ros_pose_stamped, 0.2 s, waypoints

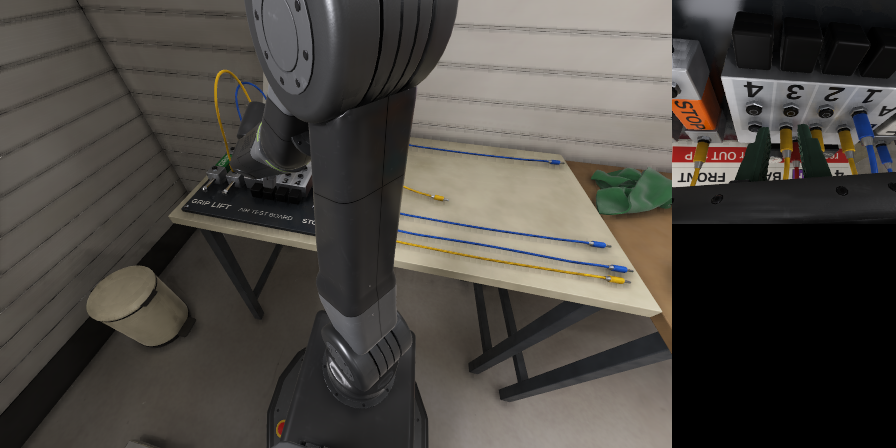R 458 282 91, 59 9 -80, -19 98 -2, 26. Base. Head 13 48. Camera -93 19 506, 65 15 -74, 23 -97 0
pose: {position: {x: 0.4581, y: 0.2821, z: 0.0907}, orientation: {x: -0.093, y: 0.945, z: 0.018, w: 0.314}}
gripper: {position: 0.0263}
base: {forward: 0.0000, left: 0.0000, turn_left: 0.000}
head: {pan: 0.228, tilt: 0.839}

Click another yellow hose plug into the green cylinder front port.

pose: {position: {x: 0.4302, y: 0.2621, z: 0.0981}, orientation: {x: -0.133, y: 0.957, z: -0.005, w: 0.258}}
base: {forward: -0.0002, left: -0.0001, turn_left: 0.000}
